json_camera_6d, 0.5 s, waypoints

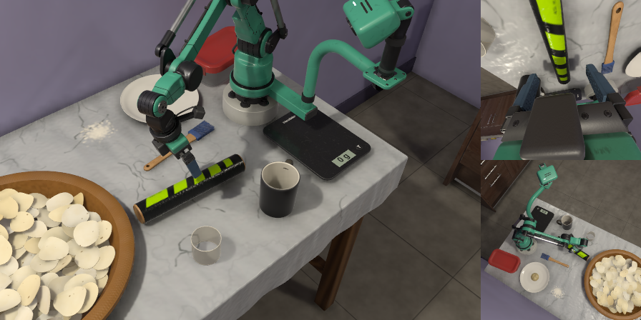R -114 -2 1017, 21 53 82, -60 -59 53, 76. Camera 850, 4 -69 -72
{"arm": {"position": [-0.114, -0.002, 1.017], "rotation": [-0.770, 0.608, -0.192, -0.602, -0.593, 0.534], "gripper": 0.076}}

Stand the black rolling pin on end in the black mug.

{"arm": {"position": [-0.114, 0.024, 1.037], "rotation": [-0.769, 0.617, -0.166, -0.595, -0.596, 0.539], "gripper": 0.076}}
